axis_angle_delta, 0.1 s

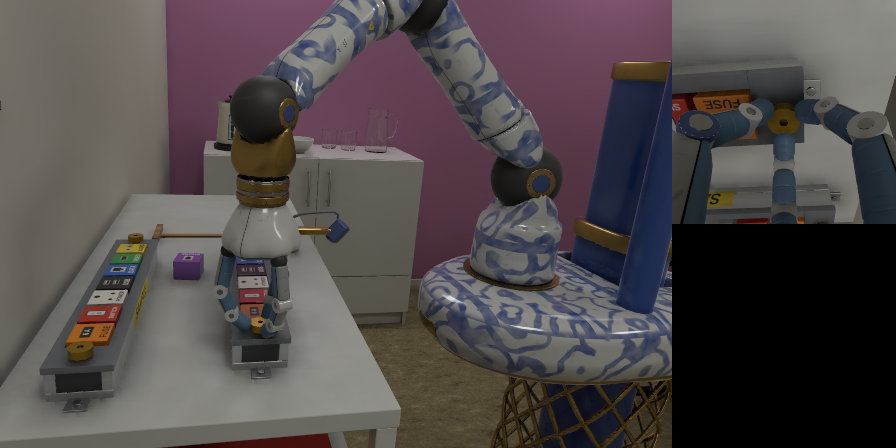R 515 150 920, -1 0 -100, 61 79 -1, 20, tips 0 -18 147, 15 9 146, -15 9 147. Base. Camera 601 730 1214, -28 -92 -28, -96 27 6

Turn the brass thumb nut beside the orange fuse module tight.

position: 0.0 0.0 0.2; rotation: -0.22 -0.20 0.96 0.3; gripper: 0.4; thumb: 0.0 0.9 -0.4; index: -0.9 -0.7 -0.5; middle: 0.9 -0.9 -0.6
